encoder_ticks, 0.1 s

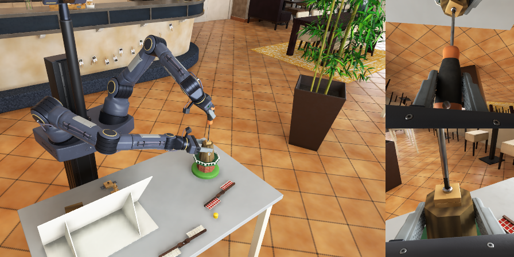R joints -12 105 56 55 -6 -16 100, 585 361 161, 53 81 -26, 84 -55 0, 62. L joints -3 36 2 75 -61 75 100, 582 356 356, 14 59 -80, -97 23 0, 33. Torso joints 582. Base. Camera 1297 -647 1018, -54 66 -52, 75 66 5
1908,3245,2686,2677,1981,1868,3184,62,2012,2457,2066,2902,1358,2899,3190,33,582,0,0,2048

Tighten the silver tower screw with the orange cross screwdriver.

1909,3245,2686,2677,1981,1868,3184,52,2012,2459,2066,2901,1359,2898,3191,1,582,0,0,2048
